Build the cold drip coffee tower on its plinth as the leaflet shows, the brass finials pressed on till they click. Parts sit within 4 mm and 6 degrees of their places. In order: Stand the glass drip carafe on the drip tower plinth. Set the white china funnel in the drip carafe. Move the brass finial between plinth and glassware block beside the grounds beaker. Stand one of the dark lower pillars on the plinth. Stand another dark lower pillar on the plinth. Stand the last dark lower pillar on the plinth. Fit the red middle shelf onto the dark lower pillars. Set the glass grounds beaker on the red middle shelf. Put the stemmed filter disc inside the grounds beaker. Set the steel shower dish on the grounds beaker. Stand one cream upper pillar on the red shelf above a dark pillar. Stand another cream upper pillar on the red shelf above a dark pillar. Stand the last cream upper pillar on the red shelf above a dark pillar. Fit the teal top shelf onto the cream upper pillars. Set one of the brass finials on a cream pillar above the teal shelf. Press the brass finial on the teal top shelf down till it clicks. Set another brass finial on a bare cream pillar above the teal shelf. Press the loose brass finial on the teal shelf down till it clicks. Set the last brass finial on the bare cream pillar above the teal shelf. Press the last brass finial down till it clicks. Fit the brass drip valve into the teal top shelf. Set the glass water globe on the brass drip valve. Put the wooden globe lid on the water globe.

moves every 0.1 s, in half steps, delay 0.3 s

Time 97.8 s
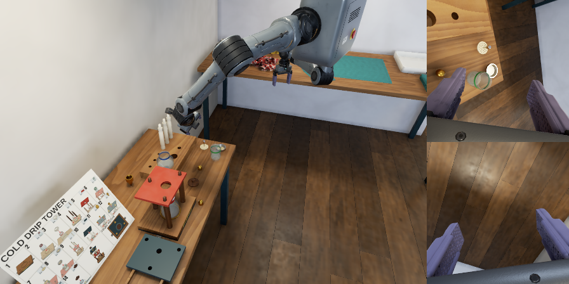C539 R611715675500600500404500471094e642662594 L474689519509573568559441556080e512578446

L543572527474512518500
L545572527472512518500
L548568530473512520500
L549564532473512520500
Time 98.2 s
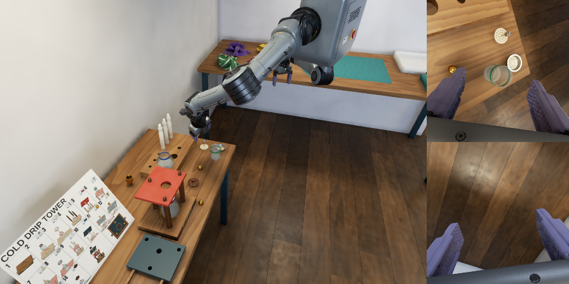C539 R611715675500600500404500471094e642662594 L482704524504585553570460559080e520601443

L548564530474512518500
L541552526479510514500
L531538520484506511500
L515522510491502507500
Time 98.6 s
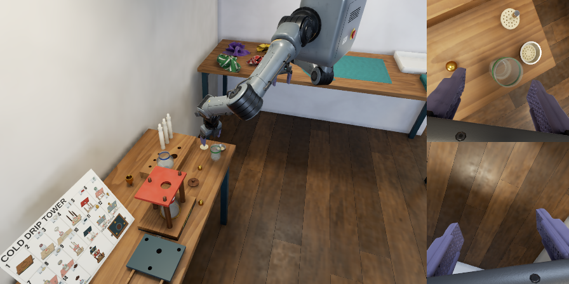C539 R611715675500600500404500471094e642662594 L494721532494595532581486556080e524618449

hold
hold
L499500498500500500500
hold
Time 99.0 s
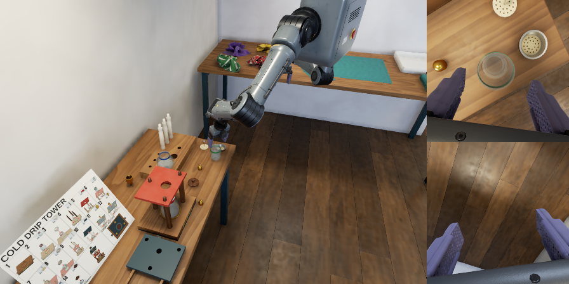C539 R611715675500600500404500471094e642662594 L501730537488597521585500553080e527628455

L498512501
L492530502
L490544507
L491550511
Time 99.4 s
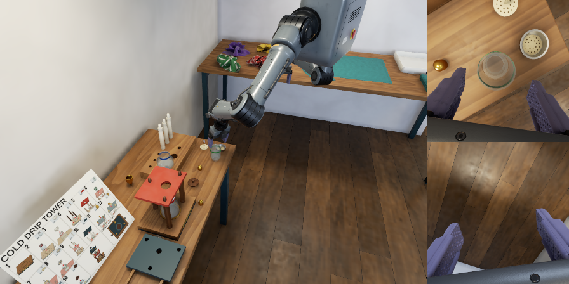C539 R611715675500600500404500471094e642662594 L501730536487597521585500553080e527628455

L495544510
L496532507
L497518503
L500508500
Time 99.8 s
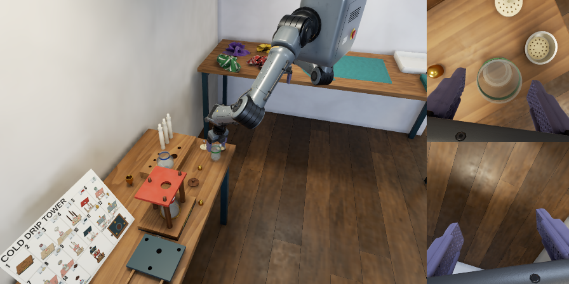C539 R611715675500600500404500471094e642662594 L499739538487597521585500553080e528633459

hold
L500500500500502500465
hold
hold
